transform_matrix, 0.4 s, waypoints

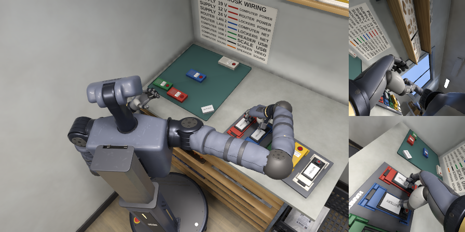R 272 -505 81, 0 -1 -100, 66 75 -1, 47, tips 15 15 125, 24 78 125, 6 77 125, -10 40 66, -22 39 60. L 269 -25 281, -52 -77 38, -85 41 -34, 52, tips 15 -14 124, 21 -80 125, 4 -80 125, -12 -81 122, -27 -83 109. Base. Camera -436 -341 1154, 57 18 -80, 10 -98 -15
right matrix: -0.754 0.657 -0.001 0.272 0.657 0.754 -0.006 -0.505 -0.003 -0.006 -1.000 0.081; gripper: 0.047; thumb: 0.015 0.015 0.125; index: 0.024 0.078 0.125; middle: 0.006 0.077 0.125; ring: -0.010 0.040 0.066; little: -0.022 0.039 0.060
left matrix: -0.106 -0.848 -0.519 0.269 0.498 0.407 -0.766 -0.025 0.861 -0.340 0.379 0.281; gripper: 0.052; thumb: 0.015 -0.014 0.124; index: 0.021 -0.080 0.125; middle: 0.004 -0.080 0.125; ring: -0.012 -0.081 0.122; little: -0.027 -0.083 0.109
base: 0.000 0.000 0.000

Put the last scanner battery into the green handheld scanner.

right matrix: -0.564 0.826 -0.005 0.420 0.826 0.564 -0.001 -0.453 0.002 -0.005 -1.000 0.094; thumb: 0.015 0.016 0.124; middle: 0.006 0.078 0.125; ring: -0.010 0.040 0.065; little: -0.021 0.039 0.060
left matrix: -0.106 -0.848 -0.519 0.268 0.499 0.406 -0.765 -0.023 0.860 -0.340 0.380 0.281; thumb: 0.015 -0.013 0.124; ring: -0.012 -0.080 0.122; little: -0.028 -0.084 0.110
